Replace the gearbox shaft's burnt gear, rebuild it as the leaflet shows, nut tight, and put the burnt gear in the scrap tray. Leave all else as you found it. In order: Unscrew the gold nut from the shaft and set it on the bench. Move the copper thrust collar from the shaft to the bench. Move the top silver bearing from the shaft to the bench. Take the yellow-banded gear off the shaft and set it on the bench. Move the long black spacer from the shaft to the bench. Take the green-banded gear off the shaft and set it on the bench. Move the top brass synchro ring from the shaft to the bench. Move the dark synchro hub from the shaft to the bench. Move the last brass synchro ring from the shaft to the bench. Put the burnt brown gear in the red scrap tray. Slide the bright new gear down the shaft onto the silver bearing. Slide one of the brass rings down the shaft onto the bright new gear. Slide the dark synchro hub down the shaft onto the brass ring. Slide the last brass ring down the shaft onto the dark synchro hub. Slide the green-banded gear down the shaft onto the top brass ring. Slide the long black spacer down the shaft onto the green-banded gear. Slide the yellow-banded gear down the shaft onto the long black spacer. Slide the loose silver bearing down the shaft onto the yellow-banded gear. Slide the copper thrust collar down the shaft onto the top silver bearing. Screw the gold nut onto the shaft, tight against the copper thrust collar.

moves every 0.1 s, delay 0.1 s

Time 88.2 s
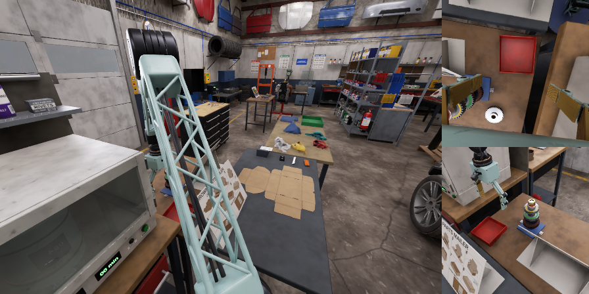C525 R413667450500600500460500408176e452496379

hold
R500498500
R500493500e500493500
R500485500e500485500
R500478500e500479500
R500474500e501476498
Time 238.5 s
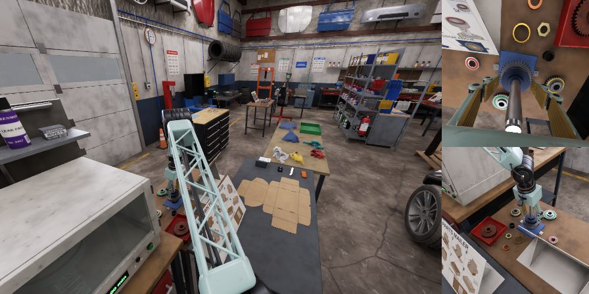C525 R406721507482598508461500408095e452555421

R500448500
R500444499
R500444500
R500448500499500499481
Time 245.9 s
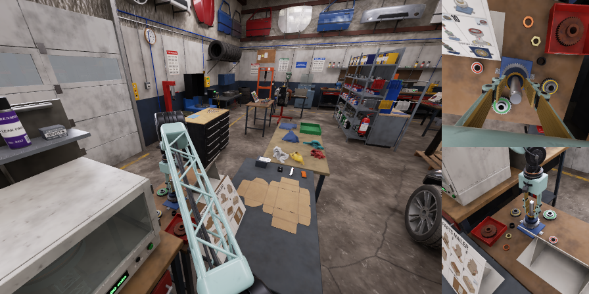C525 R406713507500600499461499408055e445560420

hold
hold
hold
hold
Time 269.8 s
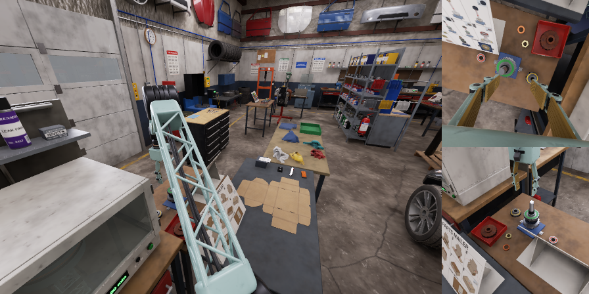C525 R396679494500600501474501403100e444532406

R473530463499488500500
R477538468499490500500
R482545474499492500500
R485550480499494501500
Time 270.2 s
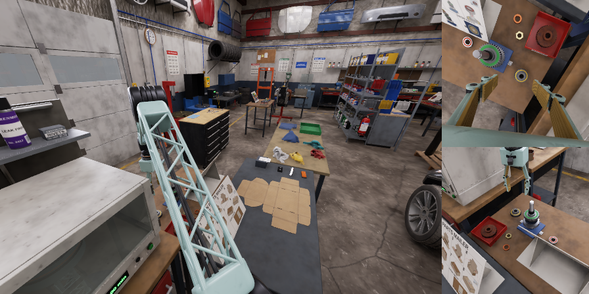C525 R385692479501600501491501400102e434532400

R489553485499495501500
R493554489500496501500
R494553493
R497550495500499501500
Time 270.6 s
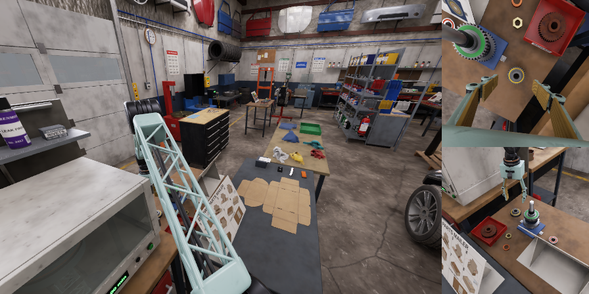C525 R381715473501600500498500400102e426544403

R498543498
R499535499
R500522500
R500513500
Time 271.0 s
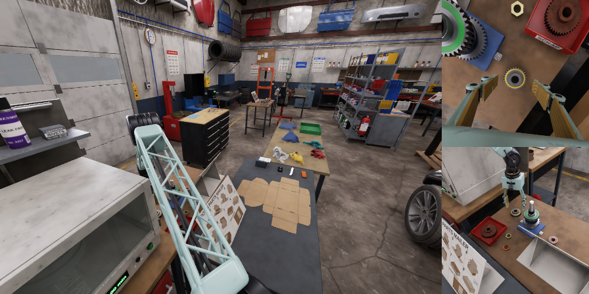C525 R380732472501600499498499400102e423558407

R500506500
hold
hold
hold
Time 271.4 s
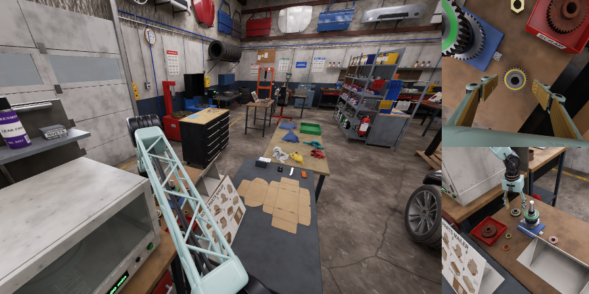C525 R380734472500600500498500400102e422560408

R500505500
R500511500
R500518500
R500520501
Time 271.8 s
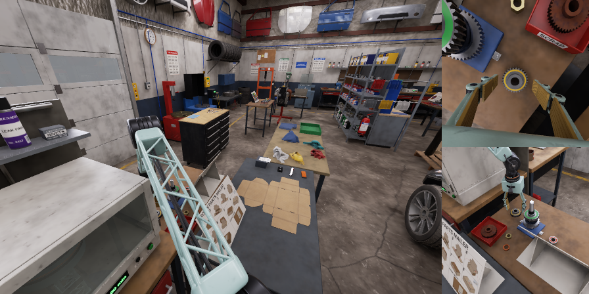C525 R380737472500600499498499400102e422562408

R500517500
R500512500
R500504500
hold
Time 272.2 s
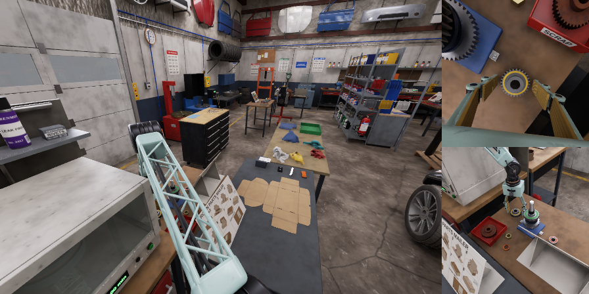C525 R380743472500600499498499400102e421567410

hold
R500500500500500500465
hold
hold
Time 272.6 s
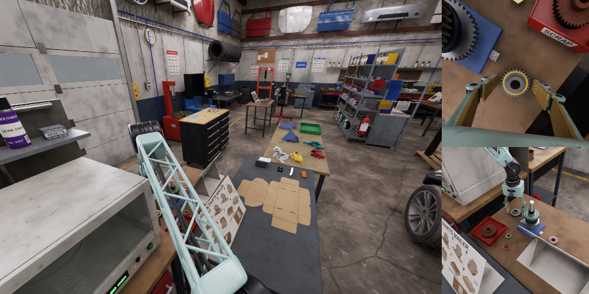C525 R380743472500600500498500400102e421567410

hold
hold
hold
hold
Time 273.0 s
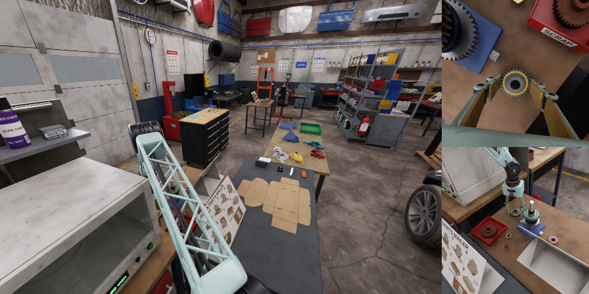C525 R380743472500600500498500400081e421567410

hold
R500495500
R500487500
R500472500
R500459500
R500446500
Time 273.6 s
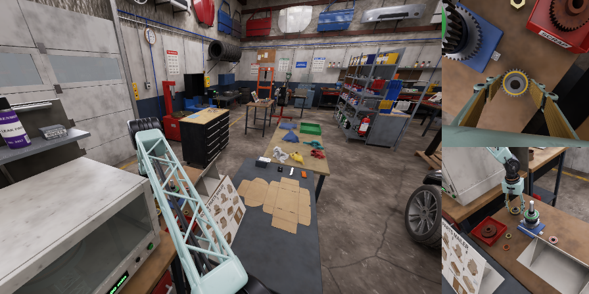C526 R380737471500600500498500400081e422563408

R500440500
R500438501
R500439502
R502440504
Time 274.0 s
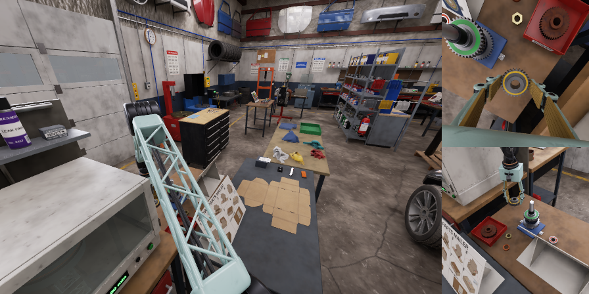C525 R380713472500600501498501400081e425546403

R505440507500502500500
R509442513500504500500
R514445519499506500500
R520453528499509500500
